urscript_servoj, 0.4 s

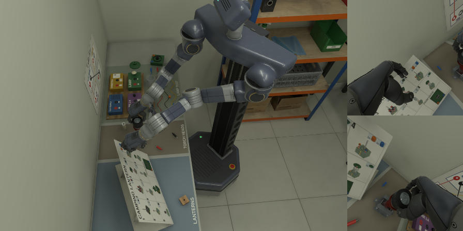R joints 39 31 -66 107 -3 -100 58, 487 -189 195, 0 0 -100, 87 -50 0, 35, tips 14 14 124, 15 82 125, 6 45 63, -10 43 56, -22 42 50. L joints -45 69 58 69 -30 -85 -46, 615 -6 298, 0 0 -100, -79 61 0, 50, tips 15 -14 124, 24 -79 125, 6 -80 126, -10 -40 66, -21 -39 59. Torso joints 691. Base. Camera 871 579 1379, -38 -45 -81, -77 64 0
servoj([0.6770, 0.5468, -1.1445, 1.8705, -0.0443, -1.7440, 1.0053]) # right
rq_move(163) # right
set_thumb([0.014, 0.014, 0.124]) # right
set_index([0.015, 0.082, 0.125]) # right
set_middle([0.006, 0.045, 0.063]) # right
set_ring([-0.010, 0.043, 0.056]) # right
set_little([-0.022, 0.042, 0.050]) # right
servoj([-0.7888, 1.2056, 1.0059, 1.2095, -0.5157, -1.4777, -0.8080]) # left
rq_move(121) # left
set_thumb([0.015, -0.014, 0.124]) # left
set_index([0.024, -0.079, 0.125]) # left
set_middle([0.006, -0.080, 0.126]) # left
set_ring([-0.010, -0.040, 0.066]) # left
set_little([-0.021, -0.039, 0.059]) # left
set_torso([0.691])
set_base([0.000, 0.000, 0.0000])

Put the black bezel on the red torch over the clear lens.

servoj([0.4586, 0.5942, -1.0298, 1.7517, -0.1429, -1.9584, 1.3344]) # right
rq_move(203) # right
set_thumb([0.016, 0.031, 0.121]) # right
set_index([0.017, 0.064, 0.123]) # right
set_middle([0.007, 0.045, 0.063]) # right
set_ring([-0.010, 0.043, 0.055]) # right
set_little([-0.022, 0.042, 0.051]) # right
servoj([-0.7893, 1.2054, 1.0062, 1.2104, -0.5154, -1.4784, -0.8083]) # left
set_middle([0.006, -0.080, 0.125]) # left
set_little([-0.021, -0.040, 0.059]) # left
set_base([0.000, 0.000, 0.0005])
